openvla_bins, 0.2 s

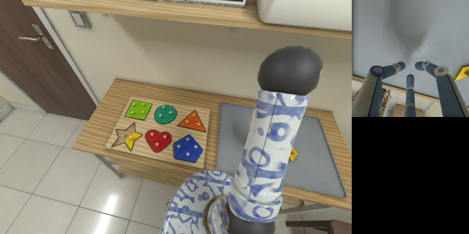R 387 134 753, -1 57 82, 93 30 -19, 26, tips 0 -21 146, 18 10 146, -19 11 146. Base. Camera 1526, 0 -57 -82

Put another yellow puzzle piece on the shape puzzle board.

173 131 126 128 132 132 47 128 128 128 128 128 128 128 128 128 128 128 128
